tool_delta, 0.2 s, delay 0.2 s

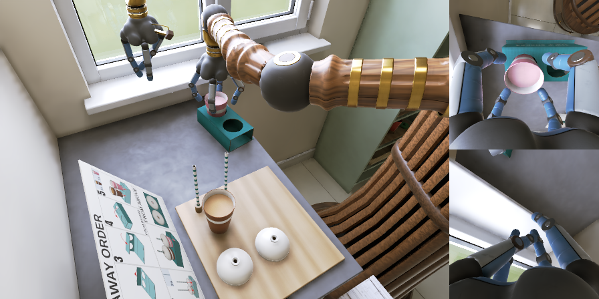R -255 516 854, 0 100 0, -96 0 -29, 0, tips 0 27 161, 32 5 189, -1 35 190, -32 3 189. L -23 615 817, 0 100 -1, 99 0 -15, 106, tips 0 63 179, 62 0 179, 0 -62 179, -62 0 178. Base. Camera 1585, 1 74 68, 100 -1 0

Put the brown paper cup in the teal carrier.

R500500500t500501499i500500500m500498499r500500501 L466498435500500496504t500502500i502500500m500497500r498500500
